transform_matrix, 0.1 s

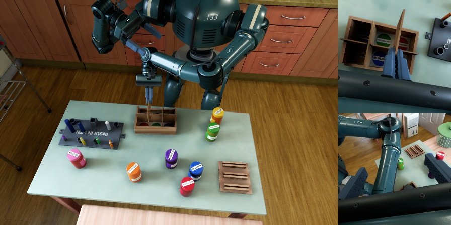R 349 -95 433, 3 92 -40, 100 -1 4, 110. L 386 -100 143, 52 22 -82, 39 -92 0, 2. Base. Camera 934 245 909, -55 -24 -80, -42 91 1
right matrix: -0.037 0.999 0.027 0.349 0.397 -0.010 0.918 -0.095 0.917 0.045 -0.396 0.433; gripper: 0.110
left matrix: 0.759 0.389 0.523 0.386 0.318 -0.921 0.223 -0.100 0.569 -0.003 -0.823 0.143; gripper: 0.002
base: 0.000 0.000 0.000

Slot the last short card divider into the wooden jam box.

left matrix: 0.758 0.389 0.524 0.385 0.319 -0.921 0.223 -0.101 0.569 -0.002 -0.822 0.134; gripper: 0.000
